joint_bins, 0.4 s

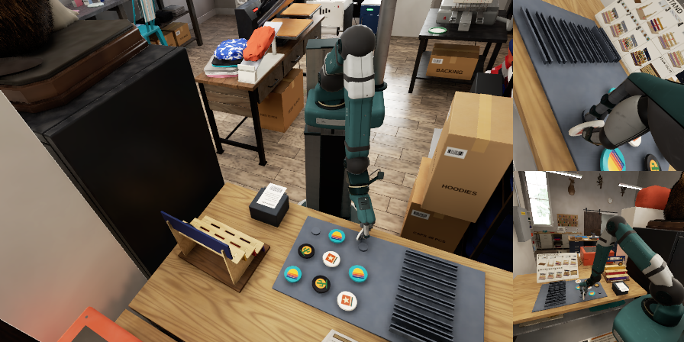R joints -15 43 124 -24 0, 527 142 944, 0 0 -100, 97 26 0, 14, tips 15 31 124, 24 52 126, 6 68 126. Torso joints 782. Base. Camera 1194 41 1845, -69 -26 -68, -23 96 -13

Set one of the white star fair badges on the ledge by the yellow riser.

128 128 128 128 128 14 128 128 128 128 128 128 128 124 128 128 128 128 128
